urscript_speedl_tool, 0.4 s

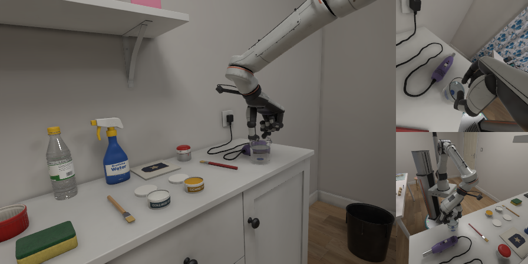R 228 208 823, 0 100 0, 77 0 64, 12, tips 25 42 155, 25 90 157, 9 61 100, -14 58 89, -31 57 80. Camera 1095, -1 19 98, 100 7 0

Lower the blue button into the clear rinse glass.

speedl(in_tool([0.001, -0.003, -0.024, 0.00, 0.00, 0.00]), a=5)
rq_move(230)
set_thumb([0.000, 0.000, 0.000])
set_index([0.000, 0.000, 0.000])
set_middle([0.000, 0.002, 0.007])
set_ring([0.000, 0.001, 0.005])
set_little([0.000, 0.000, 0.006])
